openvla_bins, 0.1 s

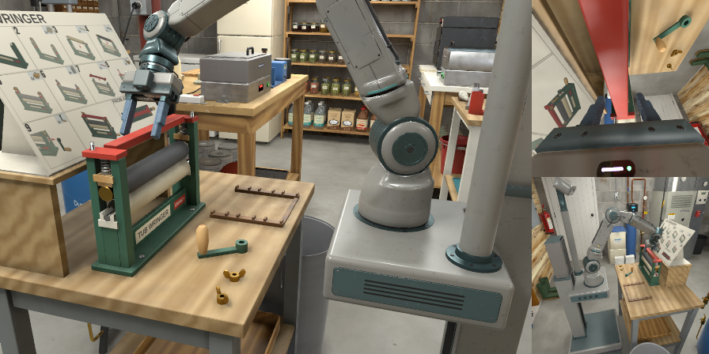R -249 -92 879, -16 96 -24, 96 10 -24, 58. Base. Camera 461, 2 -94 -34

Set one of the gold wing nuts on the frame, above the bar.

130 115 122 134 111 121 133 128 128 128
